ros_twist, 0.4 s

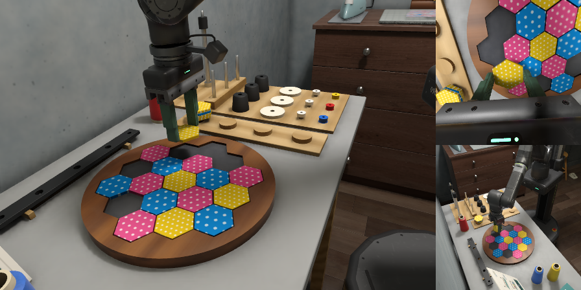R 688 112 78, 0 -1 -100, 39 92 -1, 54. Camera 556 608 334, 12 -85 -51, -99 -10 -7

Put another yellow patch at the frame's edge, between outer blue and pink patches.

twist: {linear: {x: 0.103, y: 0.203, z: -0.016}, angular: {x: 0.00, y: 0.00, z: 0.00}}
gripper: {position: 0.049}
